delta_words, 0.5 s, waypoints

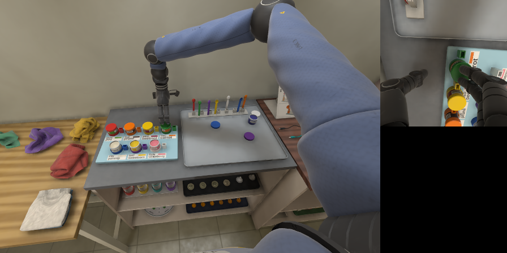R -140 631 688, 0 100 -4, 6 -4 -100, 70, tips 0 -47 177, 15 45 178, -15 46 178. Base. Head -15 46. Camera 718, 0 72 69, 100 0 0

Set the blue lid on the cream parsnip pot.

R right 66 up 48 tipaway 2 cw 9 open 1t500500500i500501501m500501501 B500500500
